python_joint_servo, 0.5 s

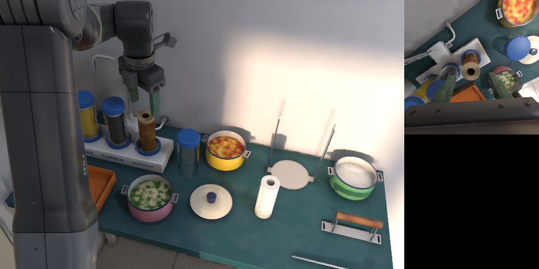R joints -14 37 78 0 65 -136, 586 59 999, 0 -1 -100, -50 -87 1, 65. Torso joints 466. Camera -82 -210 1602, 70 13 -70, 21 -98 4
arm.servo_j([-0.237, 0.644, 1.360, -0.006, 1.140, -2.378])
arm.gripper.move(0.065)
torso.move(0.466)

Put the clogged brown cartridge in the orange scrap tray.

arm.servo_j([-0.236, 0.653, 1.366, 0.003, 1.125, -2.382])
arm.gripper.move(0.062)
